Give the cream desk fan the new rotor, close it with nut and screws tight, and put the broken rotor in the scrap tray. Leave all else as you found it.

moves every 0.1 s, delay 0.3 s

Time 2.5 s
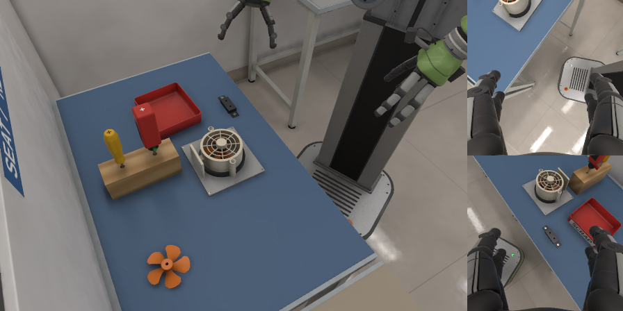C552 R513637461484576437401489511126t518426647i518574647m482574647r482426647e590600464 L591629392457590508542512590126t518574647i518426647m482426647r482574647e671598437

hold
B499497495
B498491484
B495482468
B493474454
B491468443
B489464435
B488462431
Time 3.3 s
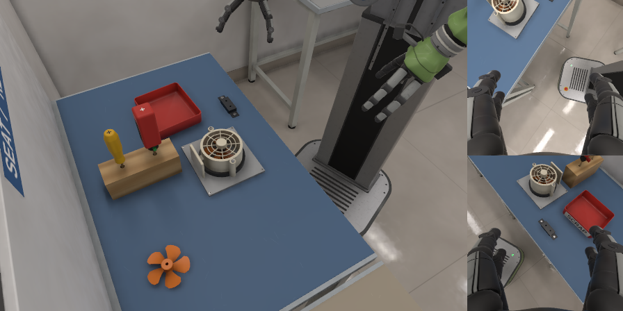C552 R511637472480576439402488518126t518426647i518574647m482574647r482426647e587600469 L584629398457590512548512587126t518574647i518426647m482426647r482574647e667598438

B488462432
B489465437
B491470445
B493477457
B495485472
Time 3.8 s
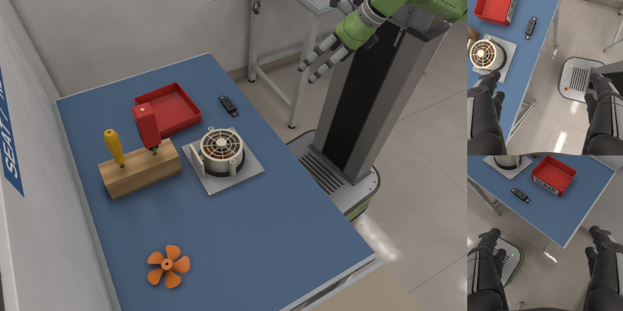C552 R504637518465576445410489541126t518426647i518574647m482574647r482426647e579600494 L557629428462590521568512572126t518574647i518426647m482426647r482574647e649598444

B498493487
hold
hold
hold
hold
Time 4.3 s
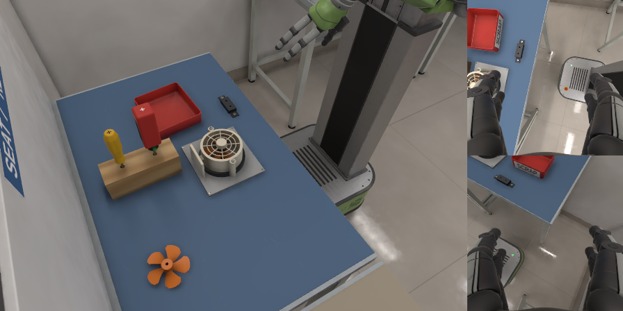C552 R507637539459576449415489552126t518426647i518574647m482574647r482426647e578600508 L549629444464590525576513563126t518574647i518426647m482426647r482574647e640598450

hold
hold
hold
hold
hold
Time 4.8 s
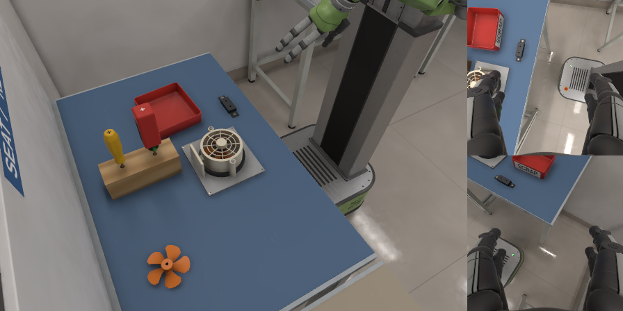C552 R507637538459576449415489552126t518426647i518574647m482574647r482426647e577600508 L549629443464590525576512564126t518574647i518426647m482426647r482574647e640598450

R488499500 L491499494500495502500t500499500i500502500m500502500r500498500
R474499502t500503500i500498500m500498500r500502500 L481497489499491504500t500495502i500507503m500507503r500493503
R460499502t500505501i500493502m500493502r500507502 L473495486498487506500t500498500i500502500m500502500r500498500
R450499501t500502500i500498500m500498500r500502500 L468495484498485507500t500496501i500506502m500506502r500494502
R445498496t500503501i500496501m500496501r500504501 L467495483498484508500t500486503i500522504m500522504r500478504
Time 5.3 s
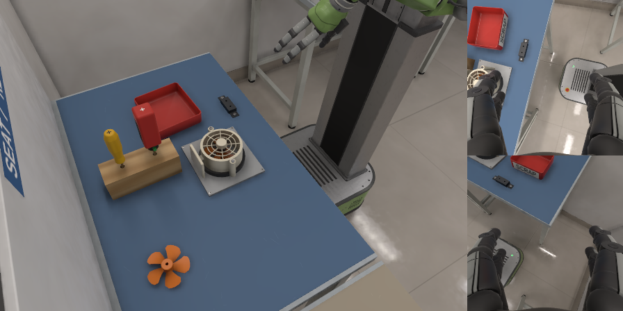C552 R503637538459576449415489551126t518426647i518574647m482574647r482426647e577600510 L546629441461589523573514567126t518573647i518427647m482427647r482573647e639599450

R444495490t500511503i500483504m500483504r500517504 L467495482499484509500t500498499i500501499m500501499r500499499
R445492482500502501500t500503499i500498499m500498499r500502499 L469495482499484510500t500500498i500498497m500498497r500502497
R449490475500503501500t500501498i500500498m500500498r500500498 L471496482500484510500t500503497i500493496m500493496r500507496
R456488466500503501500t500498498i500505497m500505497r500495497 L473496482500485510500t500498499i500499498m500499498r500501498
R463487459500503501500t500502499i500500498m500500498r500500498 L473495483500486511500t500492501i500509501m500509501r500491501
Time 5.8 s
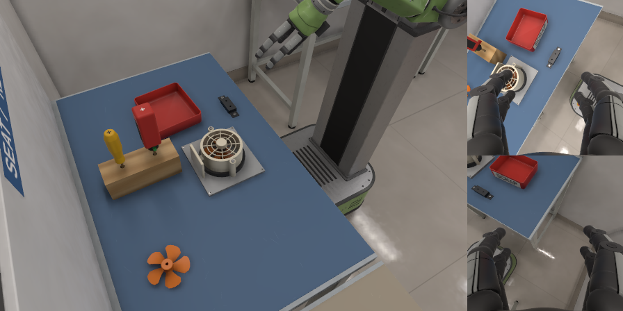C552 R475636536460576449415490551110t518436649i518562650m482562650r482438650e566604526 L529626431445583508549524584109t518564648i518440650m482440650r482560650e632603446

R471486453500504501500t500505500i500497499m500497499r500503499e486502498 L474496484501486512500t500481502i500526502m500526502r500474502e497502498
R478485449499505501500t500506500i500496500m500496500r500504500 L475496485501486512500t500495500i500503500m500503500r500497500
R486484446499505501500i500495500m500495500r500505500 L476496485501487512500t500499500i500502500m500502500r500498500
R492483444499504500500i500495500m500495500r500505500 L476496485502487513500t500495499i500507499m500507499r500493499
R497483443498504500500t500501500i500495500m500495500r500505500 L478497486502487513500t500502499i500497498m500497498r500503498
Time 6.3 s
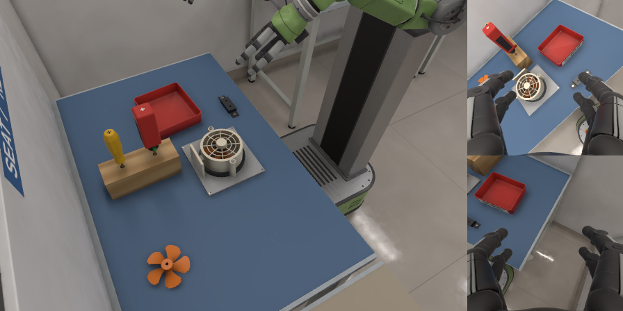C552 R454630514457576451418490556108t518438647i518562646m482562646r482438647e553604530 L513624422430571492519529594087t518553648i518450649m482450649r482550649e627605444

R500483443498505501500t500502500i500495500m500495500r500505500 L479497487502488513500t500498499i500503499m500503499r500497499
R503484443498506501500t500502500i500495500m500495500r500505500 L479498487502489513500t500502499i500494499m500494499r500506499
R505484443498505500500t500503500i500495500m500495500r500505500 L480498487503489514500t500499500i500499500m500499500r500501500
R508485444498505500500t500503500i500496500m500496500r500504500 L481498488503489514500t500498500i500499500m500499500r500501500
R510484444498506500500t500504500i500496500m500496500r500504500 L482498488503489515500t500496500i500502500m500502500r500498500
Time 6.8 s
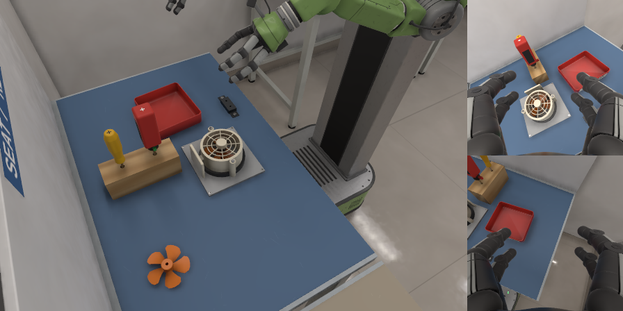C552 R450621484453575454423491564097t518442647i518555647m482555647r482445647e550603525 L499622413420555477490526596089t518554647i518449647m482449647r482551647e623608442

R511484445498506500500t500504500i500497500m500497500r500503500 L483498489503490515500t500495500i500505500m500505500r500496500
R511485445498505500500t500504500i500496500m500496500r500504500e495495490 L484498489504491515500t500489500i500515500m500515500r500485500e489509498
R512484445498506501500t500504500e489496475 L484499489504491515500t500497500i500503500m500503500r500497500e494506499
R513485445498506500500t500504500i500496500m500496500r500504500 L485499490503492515500t500497500i500507500m500507500r500493500
R514485445498506500500t500504500 L488499493503494512500t500490499i500516498m500516498r500484498
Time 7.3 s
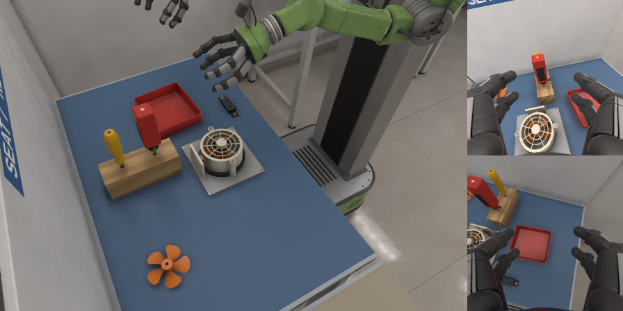C552 R454613453448574457431493572086t518448647i518550646m482550646r482450646e546600517 L488621406414535463466514593082t518549647i518451647m482451647r482549647e618610441

R515486445498506500500t500504500i500496500m500496500r500504500 L492499495502496509500t500501500i500498500m500498500r500502500
R515485446497507500500t500503500 L497499498501498505500t500503500r500506500
R516485446497507500500t500503500i500496500m500496500r500504500 L501499500500499502500i500489500m500489500
R516485449497507501500t500503500
R514486453497506501500t500504500
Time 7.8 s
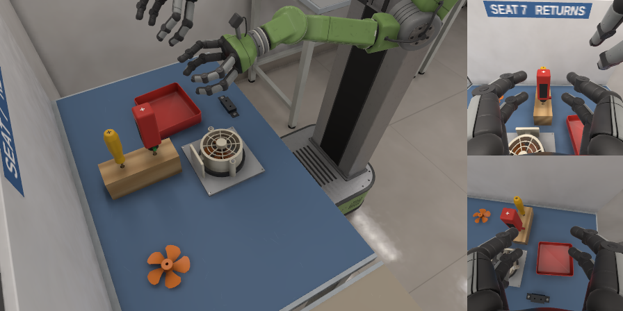C552 R460606425444573461439495579076t518453647i518545646m482545646r482455646e541595501 L481620401413519455454501589058t518539646i518465646m482465646r482535646e612613440

R511490463498505500500t500506500i500491500m500491500r500509500
R508492475498504500500t500510499i500484498m500484498r500516498
R504496488t500501500i500501500m500501500r500499500
Rt500497500 L500499502
Ri500509501m500509501r500491501
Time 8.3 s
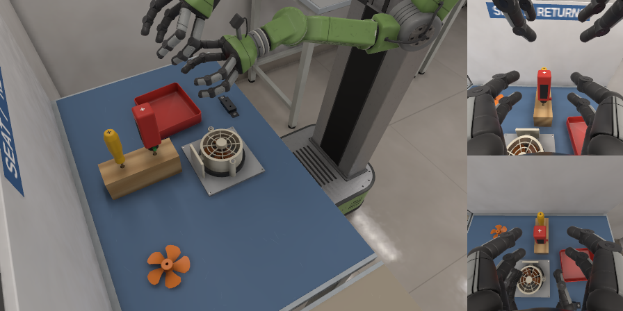C552 R468599397439571466451499587062t518460647i518538646m482538646r482462646e540585482 L481620401413517454453500588075t518545647i518454646m482454646r482545647e612613440

hold
hold
hold
L501499501
R501499502
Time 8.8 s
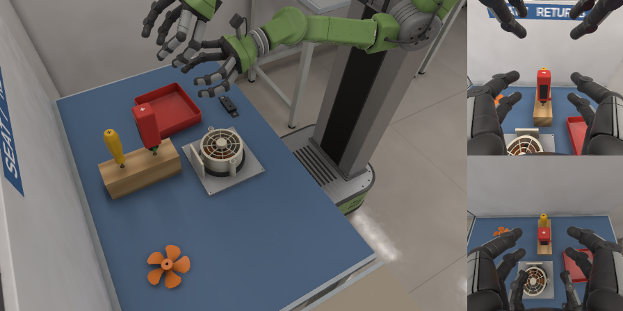C552 R468598395438571466452500588065t518459647i518540647m482540647r482460647e540584480 L481620401413517454453500588075t518545647i518454646m482454646r482545647e612613440

L501499502
hold
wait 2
R501501501 L501501501
R501508501e500508500 L501508501e499508500
R501516501e500517500 L501516501e499517500
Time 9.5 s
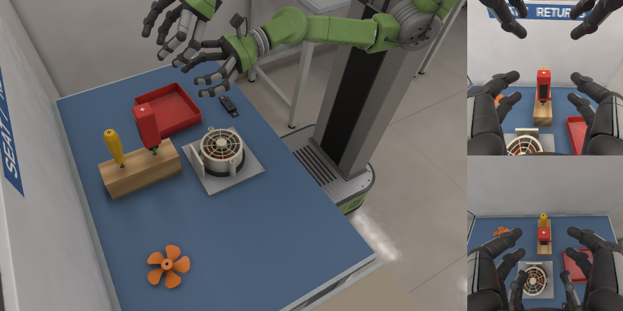C552 R468598395438571466452500588065t518459647i518541647m482541647r482459647e540584480 L481620401413517454453500588075t518545647i518454646m482454646r482545647e612613440

R500523501e500522500 L500522501e499522500
R500524501e500522500 L500524501e499522500
R500523501e500522500 L501524501e500521500
R501520501e500521500 L501521501e500521500
R501518501e500520500 L501518501e499521500
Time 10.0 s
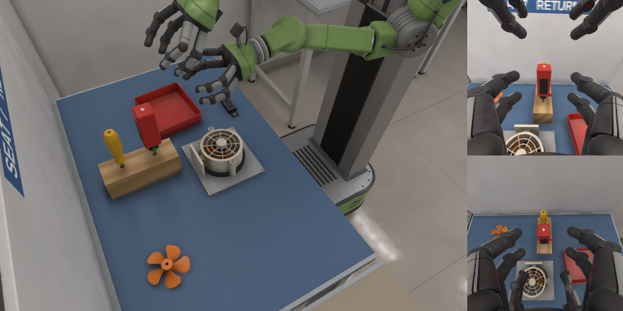C552 R469604395438571466452500588065t518459647i518541647m482541647r482459647e540590480 L481625401413518454453500588075t518545647i518454646m482454646r482545647e612619440

R501515502e499519499 L501514501e499520500
R501507501e499512498 L501507501e499513500
hold
hold
hold
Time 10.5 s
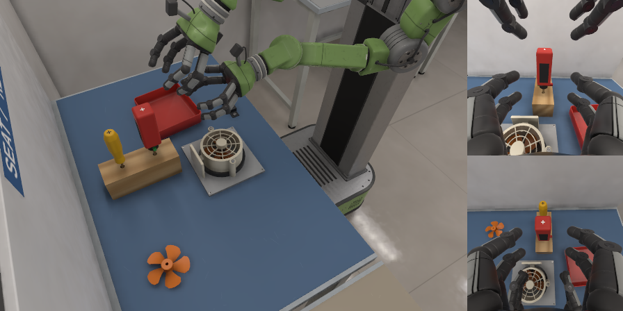C552 R468617395438571466452500587065t518459647i518541647m482541647r482459647e540602480 L481638401413518454453500588075t518545647i518454646m482454646r482545647e612631440

hold
R496509499
R491519495 L500500501
R487527491500501500500
R485530489
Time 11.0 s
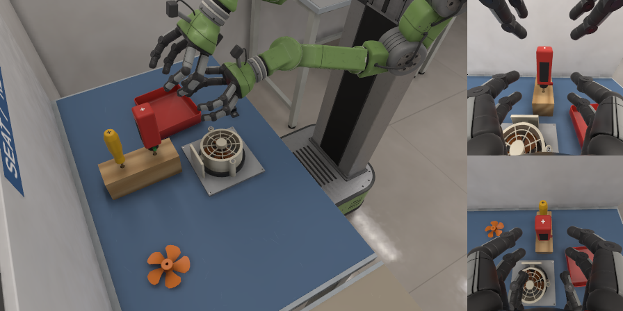C552 R468617395438571466452500588065t518459647i518541647m482541647r482459647e540603480 L481639401413517454453500588075t518545647i518454646m482454646r482545647e612632440

R485531490499501501500
R485528491t500503500i500497500m500497500r500502500
R486523492t500505500i500494500m500494500r500506500
R487518493t500502500i500498500m500498500r500502500
R488515495t500503500i500495500m500495500r500505500
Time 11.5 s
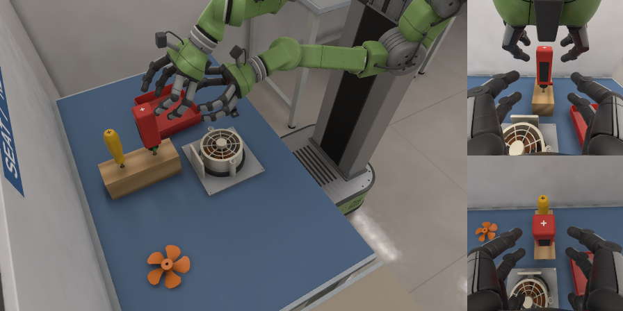C552 R461632390438571467453500588066t518459647i518541647m482541647r482459647e537603477 L481639401413518454453500588075t518545647i518454646m482454646r482545647e612632440

R489512495t500511498i500485497m500485497r500515497
R494506498t500503500i500496500m500496500r500504500
R499501500t500498500i500503500m500503500r500497500
Rr500492501
Rt500503500i500497500m500497500r500503500
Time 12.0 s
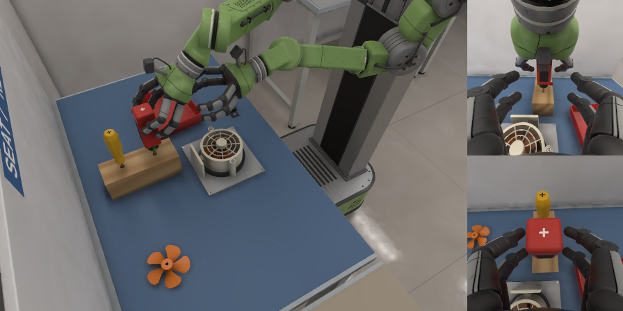C552 R454642386437571467453500588056t518463647i518536647m482536647r482464647e532601473 L481639401413518454453500588075t518545647i518454646m482454646r482545647e612632440

Rt500504500i500495500m500495500r500505500
Rt500504500r500505500
R500499501t500504500i500496500m500496500r500504500
Rt500504500i500496500m500496500r500505500
Rt500504500i500496500m500496500
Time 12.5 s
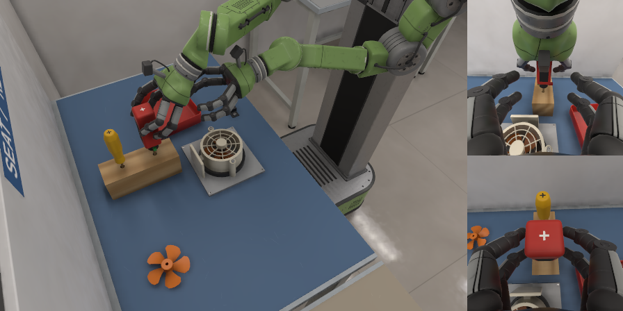C552 R453643385437570467453500588050t518467646i518532646m482532646r482467646e532601473 L481639401413517454453500588075t518545647i518454646m482454646r482545647e612632440

Rt500504500i500499500m500499500r500499500
Rt500506499i500491498m500491498r500509498
Rt500518495i500474491m500474491r500527491
Rt500528488i500459480m500460480r500541480
Rt500530486i500457477m500458477r500544477
Ri500458478m500458478r500543478
hold
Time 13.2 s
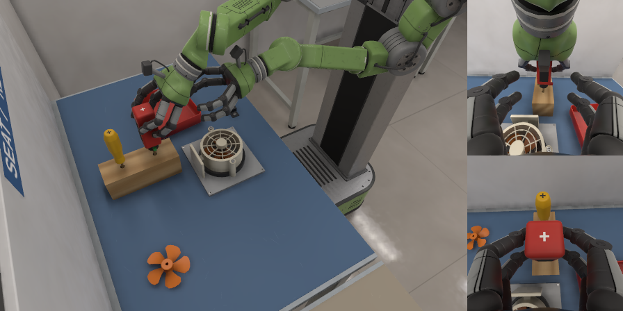C552 R453643385437570467453500588036t518473646i518526646m482526646r482473646e532601473 L481639401413518454453500588075t518545647i518454646m482454646r482545647e612632440

Rt500529487
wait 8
R501498502
hold
R501497501
hold
hold
R501486502
R501474502
R501466501
R501463501 L501499502
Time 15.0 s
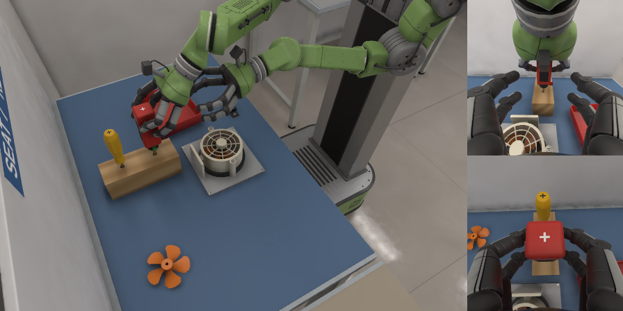C552 R453643385437570467453500588035t518474646i518526646m482525646r482474646e532601473 L481639401413518454453500588075t518545647i518454646m482454646r482545647e612632440

R501459501
R503459502
R512464507
R521474512
R524490514501501500500
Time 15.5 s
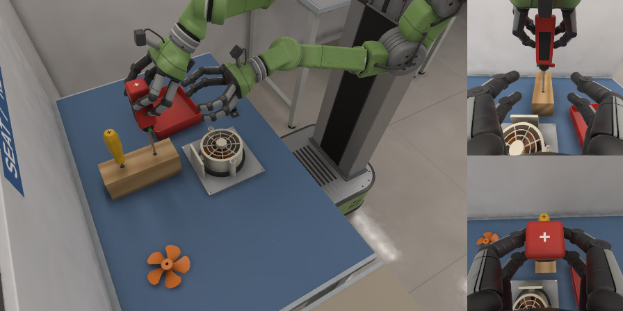C552 R453623386437570467453500588035t518474646i518526646m482525646r482474646e532596472 L481639401413517454453500588075t518545647i518454646m482454646r482545647e612632440

R521501512501502500500
R512505507
hold
hold
hold
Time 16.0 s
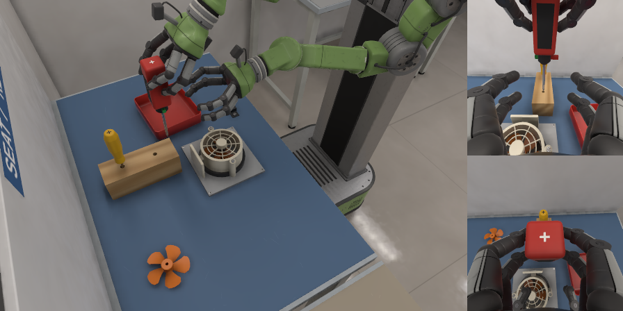C552 R463616391437570468454499589035t518474646i518526646m482525646r482474646e536598475 L481639401413517454453500588075t518545647i518454646m482454646r482545647e612632440

hold
hold
R503498502
hold
hold
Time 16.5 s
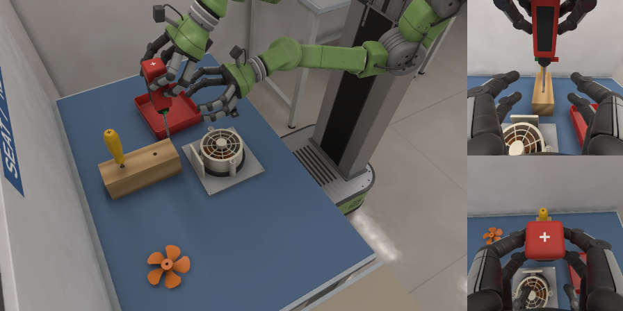C552 R463617391437571468455499589035t518474646i518526646m482525646r482474646e537598475 L481639401413518454453500588075t518545647i518454646m482454646r482545647e612632440

hold
L492499496
R501498502 L483499490
L478500487
L476500486
L478500488
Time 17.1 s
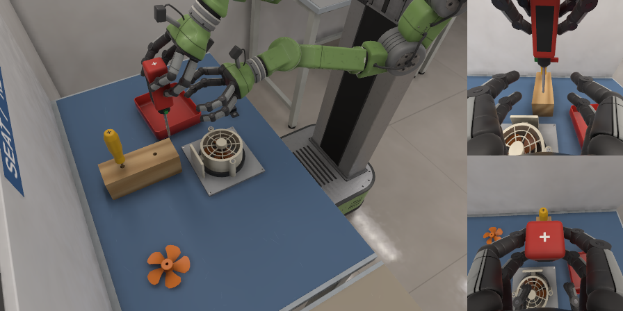C552 R463617391437571468455499589035t518474646i518526646m482525646r482474646e537598475 L480639400413518454453500588075t518545647i518454646m482454646r482545647e611632440

L483499490
L490499492
L495499493
L500499494
L503499495
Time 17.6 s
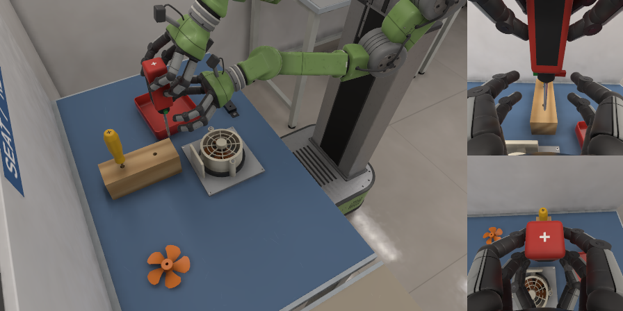C552 R463617391437571468455499589035t518474646i518526646m482525646r482474646e537598475 L468639393413517454453500588075t518545647i518454646m482454646r482545647e598631437

L505499495
L505499494
Lt500497500
Lt500496500
L501498501
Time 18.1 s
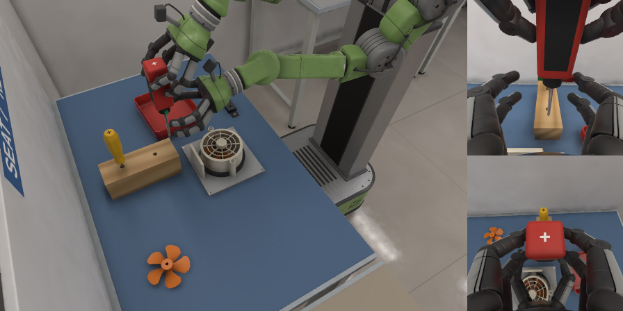C552 R463617391437571468454500589035t518474646i518526646m482525646r482474646e537598475 L467639389413518454453500588078t518548647i518454646m482454646r482545647e597631437

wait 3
Lt500497500
L502499502
L509499510
L518500518t500498500i500501500m500501500r500499500
L529502520501500498500t500496500i500508500m500508500r500493500
L538504513503501494500i500503500m500503500r500497500
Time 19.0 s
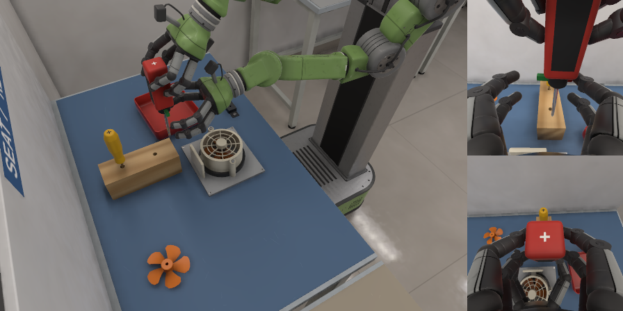C552 R463617391437571468455500589035t518474646i518526646m482525646r482474646e537598475 L468639388413518454453500588076t518546647i518454646m482454646r482545647e597631436

L541508495505502489500t500497500i500504500m500504500r500497500
L539512478506503485500t500490499i500512499m500512499r500488499
L533514468507504484500t500496500i500504500m500504500r500496500
L528514464507505483500t500492499i500511499m500511499r500488498
L527514464507505483500t500499500i500501500m500501500r500499500
